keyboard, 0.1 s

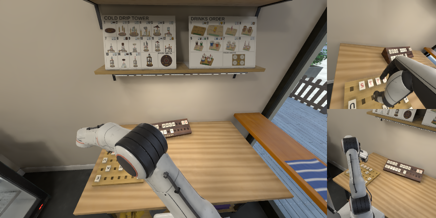R -339 674 499, -16 99 4, 60 6 79, 27, tips 21 33 177, 21 101 178, 9 61 105, -14 57 94, -30 55 84. Base. Camera 805, 0 56 83, 100 0 0

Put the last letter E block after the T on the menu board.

> a16 f9 s24 q6 l1 x1
